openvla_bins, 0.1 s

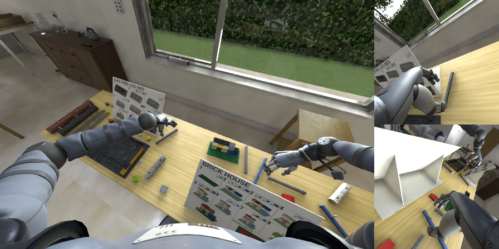R 416 226 616, -2 74 67, -99 -9 6, 54, tips 15 12 124, 24 82 125, 7 81 125, -10 40 66, -21 39 60. L -131 28 740, 0 62 79, -11 78 -61, 54, tips 15 -12 124, 24 -81 126, 6 -81 125, -10 -40 66, -21 -39 60. Base. Head 0 52. Camera 765, 0 -62 -78

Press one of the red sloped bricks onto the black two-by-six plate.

132 134 129 127 119 117 142 128 128 128 128 128 128 128 128 128 128 128 128 128 128 128 128 128 128 128 128 128 145 128 128 128 128 128 128 128 128 128 128 128 128 128 128 128 128 128 128 128 128
